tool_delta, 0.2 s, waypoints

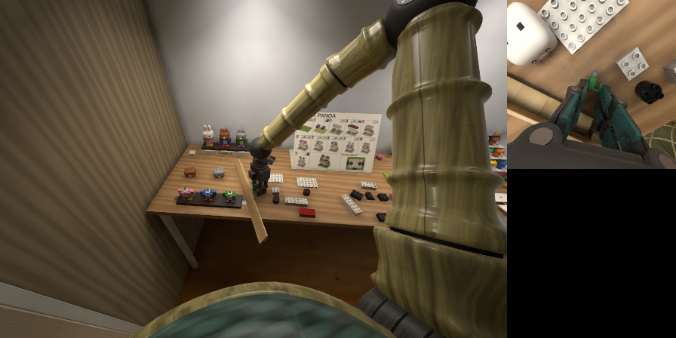R 29 594 532, 1 100 0, 51 0 -86, 23. Base. Head -16 41. Camera 1377, 0 66 75, 100 0 0

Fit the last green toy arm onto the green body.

R500500475500500500487 B500500500 E501500
